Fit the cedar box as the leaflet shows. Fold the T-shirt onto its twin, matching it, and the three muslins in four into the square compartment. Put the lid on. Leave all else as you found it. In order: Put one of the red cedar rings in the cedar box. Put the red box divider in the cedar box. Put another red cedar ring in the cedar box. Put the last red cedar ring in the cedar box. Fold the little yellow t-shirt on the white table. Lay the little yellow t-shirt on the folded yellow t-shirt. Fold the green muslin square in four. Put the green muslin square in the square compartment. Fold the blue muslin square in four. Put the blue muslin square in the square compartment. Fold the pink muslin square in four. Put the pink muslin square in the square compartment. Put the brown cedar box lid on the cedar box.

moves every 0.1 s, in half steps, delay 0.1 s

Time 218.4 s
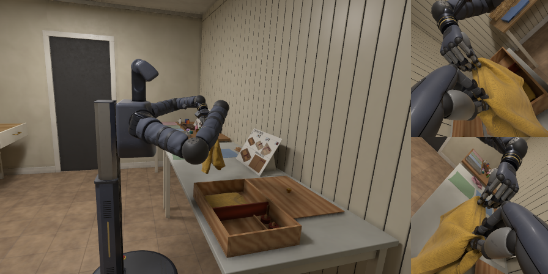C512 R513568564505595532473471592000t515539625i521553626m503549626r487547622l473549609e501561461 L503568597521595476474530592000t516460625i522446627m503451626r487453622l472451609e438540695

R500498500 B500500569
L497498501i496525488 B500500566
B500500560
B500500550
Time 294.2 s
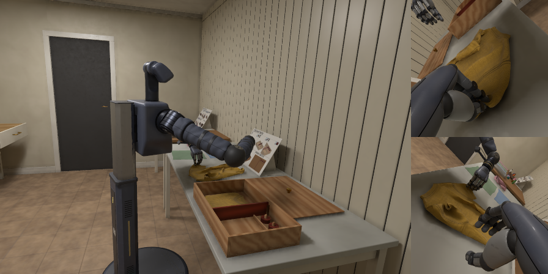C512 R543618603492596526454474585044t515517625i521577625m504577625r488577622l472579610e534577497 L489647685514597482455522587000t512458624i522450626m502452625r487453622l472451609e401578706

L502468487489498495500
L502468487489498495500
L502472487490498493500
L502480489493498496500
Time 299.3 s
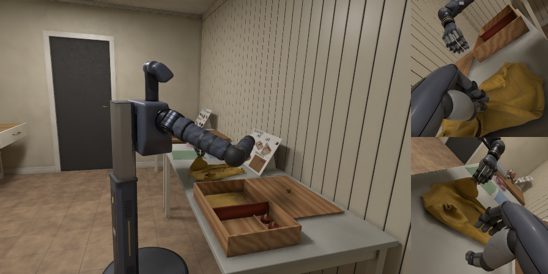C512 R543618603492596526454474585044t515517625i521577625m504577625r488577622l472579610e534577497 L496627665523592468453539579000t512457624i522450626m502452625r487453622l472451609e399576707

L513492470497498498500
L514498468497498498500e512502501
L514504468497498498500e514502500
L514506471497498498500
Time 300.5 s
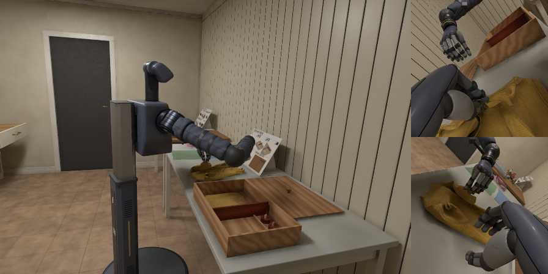C512 R543618603492596526454474585044t515517625i521577625m504577625r488577622l472579610e534577497 L505632646529588463451547574000t512457624i522450626m502452625r487453622l472451609e409584704

L511520481498500496500
L509524482
L508524484497500498500
L509524482497500498500e512518489
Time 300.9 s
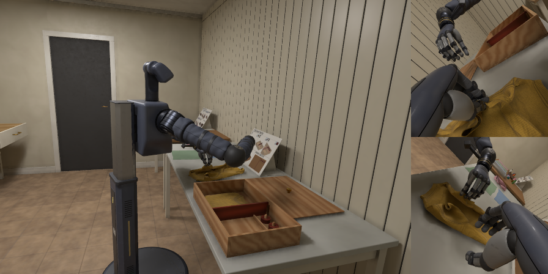C512 R543618602492596526454474585044t515517625i521577625m504577625r488577622l472579610e534577497 L508636641531587461452549573000t512457624i522450626m502452625r487453622l472451609e411589701

L508524484497500498500e512518489
L508524484497500498500e511520488
L510522485497500498500
L508518488
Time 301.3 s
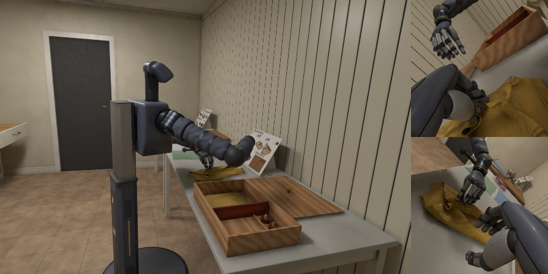C512 R543618602492596526454474585044t515517625i521577625m504577625r488577622l472579610e534577497 L510642638532586459453552571000t512457624i522450626m502452625r487453622l472451609e414593698

L506512492498500499500
hold
hold
L500500500
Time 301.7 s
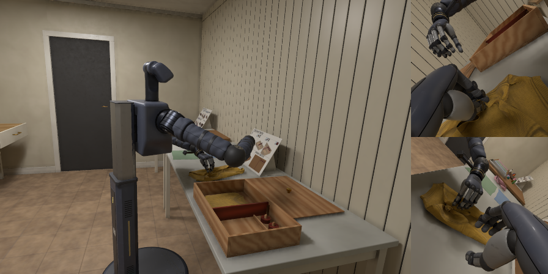C512 R543618603492596526454474585044t515517625i521577625m504577625r488577622l472579610e534577497 L511644636532585458453553571000t512457624i522450626m502452625r487453622l472451609e414595697

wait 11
L499500502
L498502503t506476488i497513494m502502498r499493501l498494501
L497504505502500501500t503503498i499492500m501485501r499484501l498481502
L497506505t503526501i500475500m501476501r499475501l499473501
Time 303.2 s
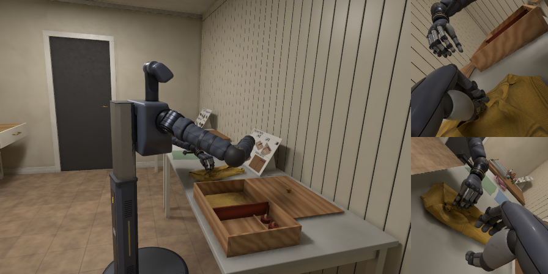C512 R543618602492596526454474585044t515517625i521577625m504577625r488577622l472579610e534577497 L511644636532585458453553571000t512457624i521449626m502451625r487452622l472450610e414595697

L497506505502500501500t505531501i501475500m501477499r500478499l502475499
L495506504t502526501i501480499r502487499
L494504506502500501500t501510499i500491499m501490499r501491499l502493498
L496504507503500502500t500502500m500495500
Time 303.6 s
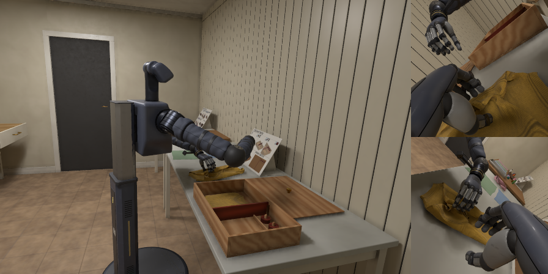C512 R543618603492596526454474585044t515517625i521577625m504577625r488577622l472579610e534577497 L510646638532586459453551572048t515486624i521423625m504425625r487425622l472420610e413594698

L497504505t500499500
hold
hold
hold
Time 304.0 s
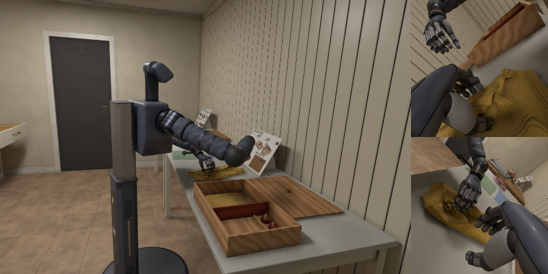C512 R543618603492596526454474585044t515517625i521577625m504577625r488577622l472579610e534577497 L509646638531587460452550572050t515486624i521421625m504421625r487420622l473418609e413594698

hold
R505500511498502499500 L499492502502498501500
R510500521499502497500 L498482506
R516500534499504494500 L499472509503498499500
R520500542497506493500 L499464509504496501500
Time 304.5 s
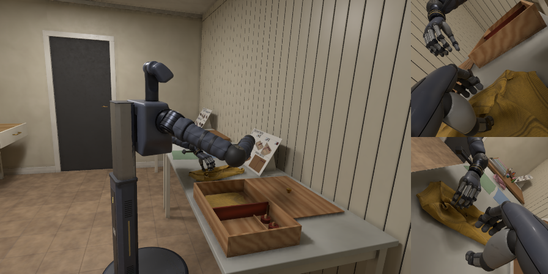C512 R544618606494597525454475585044t515517625i521577625m504577625r488577622l472579610e535578499 L509644639531587462451549572050t515486624i521421625m504421625r487420622l473418609e413592699

R522498546497506493500 L498460511506496502500e497460522
R522498546498506492500 L498458513506496502500e498458521
R522500546500506493500 L506456523509494501500e499456519
R522500546500506493500 L514454533511492502500
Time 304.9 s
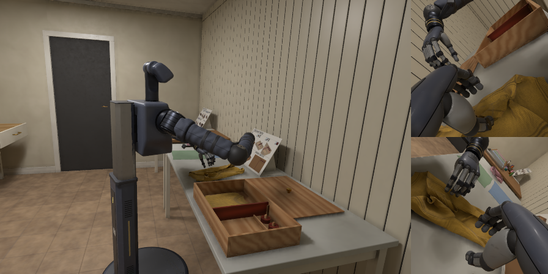C512 R550618616500597523457479588044t515517625i521577625m504577625r488577622l472579610e539579508 L509635643531589467448545573050t515486624i521421625m504421625r487420622l473418609e412585703

R522498546498506492500 L526462548512490503500
R522498546498506492500 L538470562514490504500
R522500546498506492500 L546476569514488504500
R522500546497508493500 L547478570515488503500e527466506
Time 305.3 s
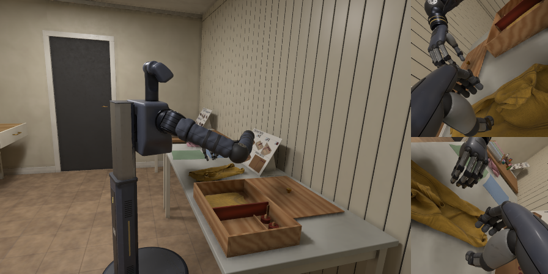C512 R555618626506597522460482590044t515517625i521577625m504577625r488577622l472579610e541579518 L516627655531593478442536573050t515486624i521420625m504421625r487420622l473418609e414576706

R522498546499506494500e509492544 L546480572517488504500
R522498546500506493500 L546478572517488504500
R522500546498506492500 L546478569517488504500
R521500545498506492500 L547480570517488504500
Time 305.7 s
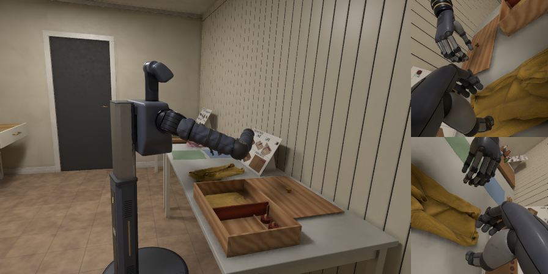C512 R561618638513597520464486592044t515517625i521577625m504577625r488577622l472579610e543578532 L527622673529596494433524570050t515486624i521420625m504421625r487420622l473418609e422568707

R522500546498506492500 L547480570515486503500
R521500545500506493500 L545480566515488503500e538474494
R516498534499506494500 L537484553513490502500
R512498522 L524488535509494501500
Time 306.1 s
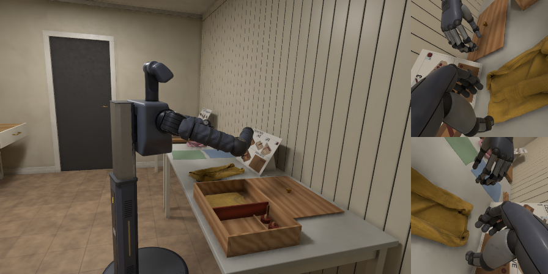C512 R565618647519597518468489594044t515517625i521577625m504577625r488577622l472579610e543577541 L537618688527596507427516566050t515486624i521420625m504421625r487420622l473418609e430563705

R507498512 L511494517504496501500
R501500503501500498500
L500500500
R498500499
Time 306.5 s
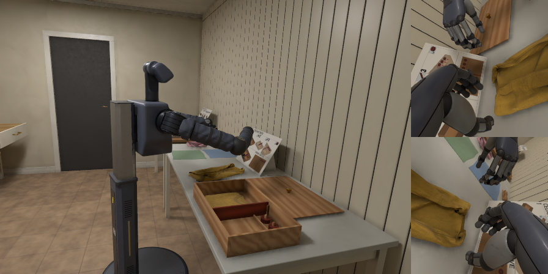C512 R566618648520596518468489594044t515517625i521577625m504577625r488577622l472579610e543577543 L538617690526596509425514565050t515486624i521420625m504421625r487420622l473418609e432562705

R500500500 L500502500
R500510500e501504498 L500510500e500508500
R500526500e501522498 L500526500e500524500
R501540498e500538500 L500540500e500538500
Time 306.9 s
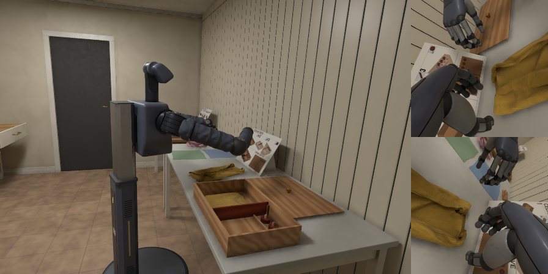C512 R566620648520596518468489594044t515517625i521577625m504577625r488577622l472579610e543579543 L538620690526596509425514565050t515486624i521420625m504421625r487420622l473418609e432565705

R500548500e500544500 L500548500e501544498
R500548500e499544502 L500548500e501546498
R500542500e500540500 L498542499e500542500
R500528500e503534499 L500528500e500534500
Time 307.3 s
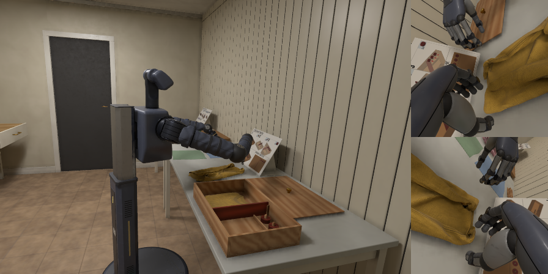C512 R566630648519596518468489594044t515517625i521577625m504577625r488577622l472579610e543587543 L539630690526596509425514565050t515486624i521420625m504421625r487420622l473418609e432572705

R498512499e503522499 L500512500e499520502
hold
hold
hold
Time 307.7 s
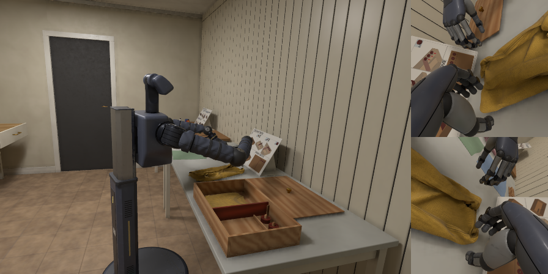C512 R566632648520596518468489594044t515517625i521577625m504577625r488577622l472579610e544591543 L539632690526596509425514565050t515486624i521420625m504421625r487420622l473418609e432577705

hold
R504508508t500497500i500502500m500503500r500503500l500503500 L508508503502502501500
R507514514499498502500i500503500 L517514504501502503500
R509520523 L527518503498502503500
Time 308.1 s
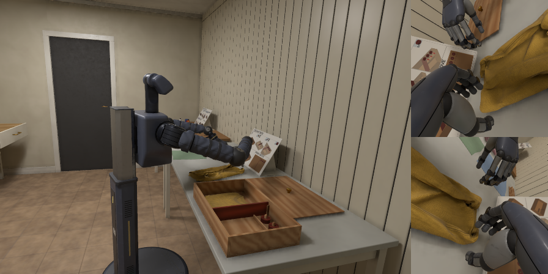C512 R567633649519596518468489594046t515516625i521578625m504578625r488578622l472580610e543592544 L540633691526596510426513566050t515486624i521420625m504421625r487420622l473418609e432577704

R513526528497498501500 L534524506
R516528530496498502500 L536526507499504502500
R514526529496496502500 L535526509501504503500
R511528524 L530526506501502503500
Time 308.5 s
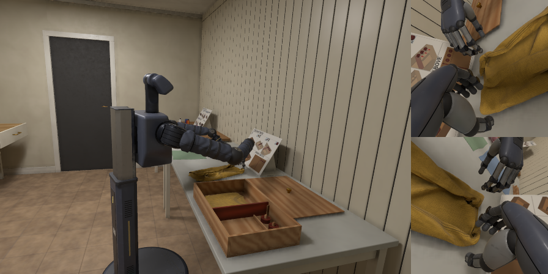C512 R570640656517597516466491593050t515515625i521579625m504580625r488579622l472581610e541593555 L548639692524597508427513567050t515486624i521420625m504421625r487420622l473418609e444583698

R508528517 L524526504499502502500
R505526511500500500500 L515526503
R503524507 L508526503
R502524504 L503524502
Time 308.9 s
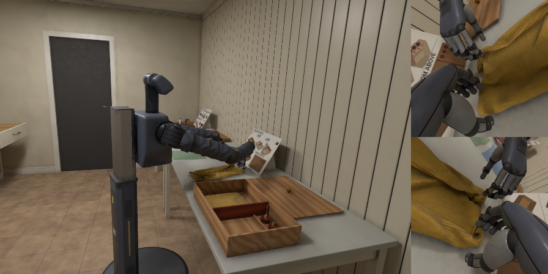C512 R571646659517597515465491593050t515515625i521579625m504580625r488579622l472581610e538595561 L552645693523597507428512568050t515486624i521420625m504421625r487420622l473418609e449586693

R501522503 L500524500
R500522500 L500524500
R499522497 L500522500
R498516499 L500516500
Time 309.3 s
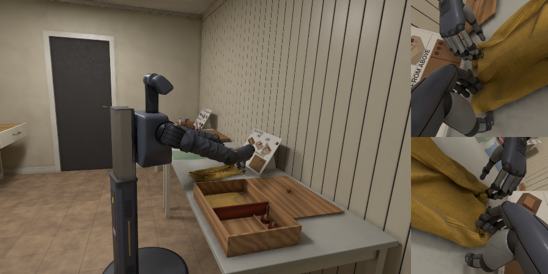C512 R571650659517597515465491593050t515515625i521579625m504580625r488579622l472581610e537597562 L552650693523597507428512568050t515486624i521420625m504421625r487420622l473418609e450589692

R500510500 L500510500
L500506500
hold
Rt500500499
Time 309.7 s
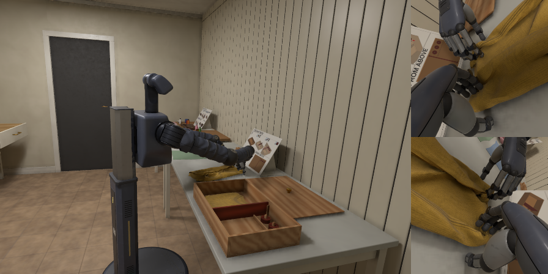C512 R571651659517597515465491593050t515514625i521579625m504580625r488579622l472581610e536598562 L552651693523597507428512568051t515486624i521420625m504421625r487420622l473418609e451590691

Li500501501
Lt500500501
R502506501t500505500i500495500m500495500r500495500l500497500 Lt500495500i500505500m500504500r500505500l500506500
R501506503 L503506499t500495500i500506499
R498506506502498501500i500495500m500495500r500495500l500497500 L504506498498500499500t500495500i500506500m500504501r500505500l500506500
R497506508503498502500t501504501i500495500m500495500r500495500l500497500 L505506496497500498500t501496500i500505500m500504500r500506500l500505500
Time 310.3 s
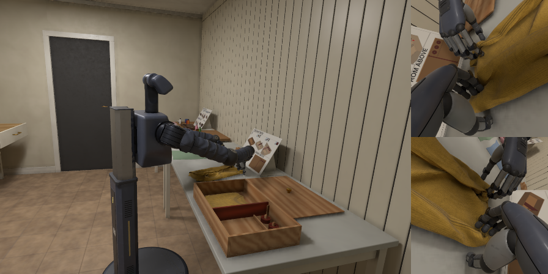C512 R571652659517597515465491593044t514516624i521575625m504575625r488575622l472579610e536598562 L552651693523597507428512568044t514483624i521425625m504424625r487425622l473423609e451590691

R497506508t501504500i500495500m500495500r500495500l500497500 L505506496497500498500t501496500i500505500m500505500r500506500l500506500
R497506508503500502500t501505500i500495500m500495500r500495500l500497500 L505506496495502497500t501495500i500506500m500505500r500506500l500505500
R498508506t501506500i500495500m500495500r500495500l500496500 L505506496495502497500t501495500i500506500m500505500r500506500l500505500
R498508506503500502500t501505500i500495500m500495500r500495500 L505508496495500497500t501495500i500506500m500505500r500506500l500505500
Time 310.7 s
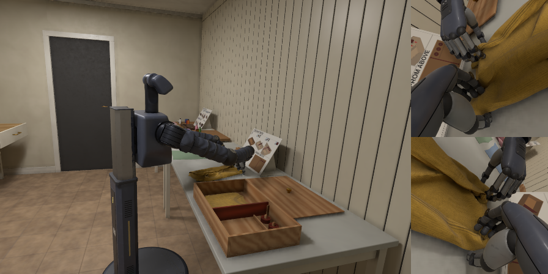C512 R571651661516597517465489593036t514518624i521569625m504569625r488569622l472575610e536598563 L553651692526597504428516568035t514480624i521431626m504430625r487432622l472430609e451591690

R498508506505500503500t501506500i500495500m500495500r500495500l500496500 L505508496496500495500t501495500i500506500m500505500r500506500l500505500
R498508506505500503500t502506500i500495500m500495500r500495500l500496500 L505508496494500494500t501495500i500506500m500505500r500506500l500505500
R498508506505500503500t502506500i500495500m500495500r500495500l500495500 L504508498494500494500t501495500i500506500m500505500r500506500l500505500
R497508508507500504500t502507500i500494500m500494500r500495500l500495500 L504508498493500493500t501494500i500507500m500505500r500506500l500505500e498506499
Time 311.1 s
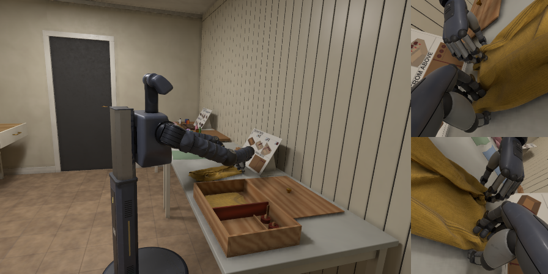C512 R570651662515597520465486593025t513522625i521562626m504563626r488562622l472569610e535599564 L554651691530595501429521567023t514475624i521438626m504437625r487440622l472437609e451593690

R498508506509500504500t502507500i500494500m500494500r500495500l500494500 L504508498492500494500t501494500i500507499m500505500r500506500l500505500e498508496
R498510506509500504500t502507500i500494500m500494500r500495500l500494500 L504508498492500494500t502494500i500508499m500505500r500506500l500505500e499514494
R498510506511500505500t502507500i500494500m500494500r500495500l500494500 L505508496493500493500t502494500i500507499m500505500r500506500l500505500e498512496
R497510505513500506500t502507500i500494500m500494500r500495500l500494500 L506508494t502494500i500506500m500505500r500506499l500505500e499506497
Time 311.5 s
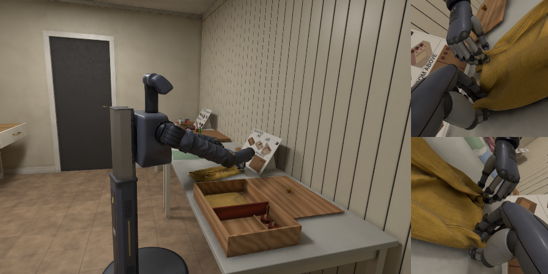C512 R570651663513595527466479591011t513529625i521555626m504555626r488556622l472562610e534601563 L555651690535594496430528566011t514470625i521445626m504443626r487448622l472443609e450594689

R498510503513500506500t502507499i500494499m500494499r500495500l501494500 L505508496t501493500i500506499m500506500r501505499l500505500e502504497
R501510503509500504500t502507499i500493498m500494499r500495500l501493500 Lt501493499i500507498m500506499l501505500e502504497
R501510503505500503500t502506500m500495500r500495500l500494499 L504508498t501496499i500506498m500507499l501505500
Rm500496500r500495500l500494499 Lm501507499r500501500
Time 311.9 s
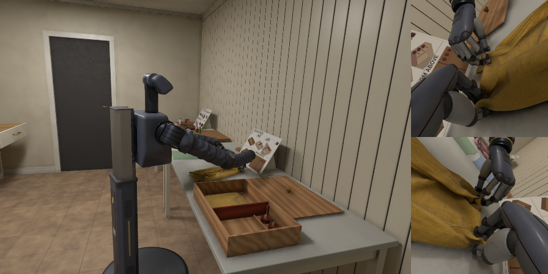C512 R570651664510594534466471590001t513533625i522550625m504550626r488550622l472554610e534603562 L555651689535594496431529566006t513468625i521449626m503448626r488452621l472450609e451595689

R499510502t502512497i498494498m500496498l500495500 Lt503484496i499507498m501504498
Rt504527489i497485494m501491495 Lt505469489i498514494m501507495
Rt507539480i497478489m502488493 Lt506458480i498521490m501510493
Rt507539480i496478489m502487493 Lt506459479i499522489
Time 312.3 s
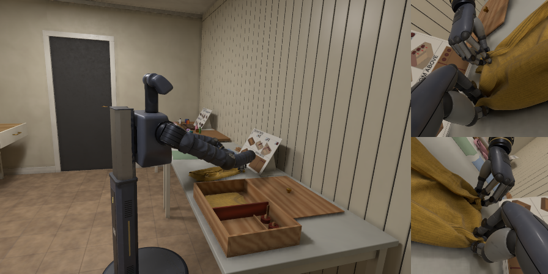C512 R570652664510594534467471590000t513537624i524547625m503549626r488547622l472549610e534603562 L556651689535594496431529566002t513465625i518449626m504448626r488453622l473452609e451595689

Ri495481490 Li500523489m501512494
Ri496480489 L500504500
R498502499502500501500i497479489 L497500498
R493496496 L492496497498500499500
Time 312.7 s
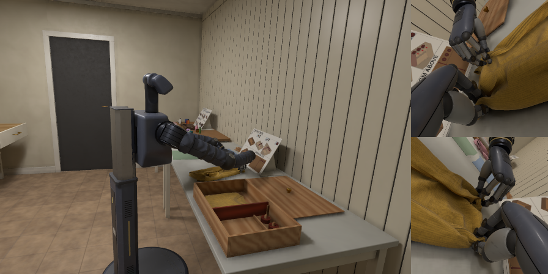C512 R569652664510593534467471590000t512538624i522548625m503550627r488547622l472549610e534604561 L556651689535593496431529566002t514464625i521449626m505447626r488453622l473452609e450595690

R488486492503498502500 L486486493497502498500m500514493
R484476487505498503500t507533484i497481490m502488493 L481478489497502498500t506461480
R482472483506498502500t505525490i498485494m502490495e513498463 L479474488496500495500t505468487i498519492m502511495
R481472485506498502500t504518494i498489496m500491496 L480472487496500495500t503476492i498515494m503507497
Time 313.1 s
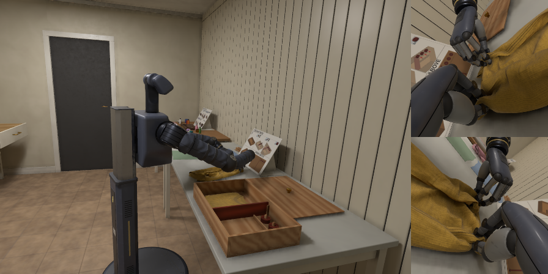C512 R567648662508593537466468588000t513538624i522548625m507551627r488547622l472549610e535605557 L552648687537593494432532566000t514463624i522448626m501450626r488453621l473452609e446594693

R483470486505500503500 L479474488495502497500t503479493i499514495m503506497
R483474486505500503500 L481474489495502497500m501507496
R486478488506498502500 L482478491m501508496
R489484491 L488484492497502498500
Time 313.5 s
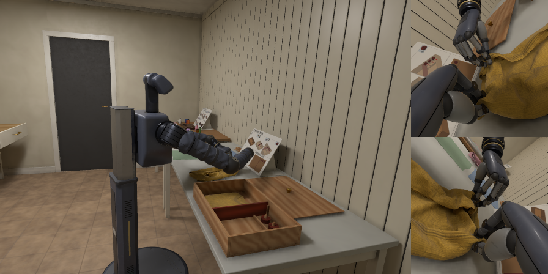C512 R563641659506591541466463587000t511537624i520548625m503550627r488547622l472549610e537605548 L548641684540591491433536565000t515464625i523449626m503449626r488453621l473452609e437593698

R494490494 L493492496
Lt502478492
L500500500
hold
hold
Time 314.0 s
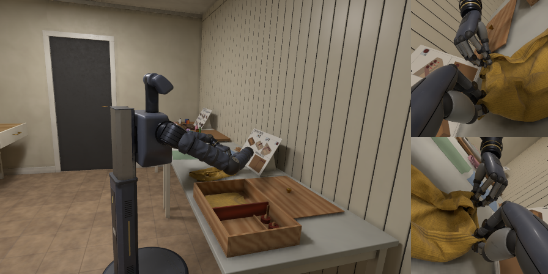C512 R562640658506591541466463586000t511537624i520548625m503550627r488547622l472549610e537604547 L547640684540591489434537565000t515464625i523449626m504449626r488453621l473452609e436593699

hold
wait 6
R497494498 L495492497
R492486494501498503500 L489486495
R488476489 L484478492497502501500
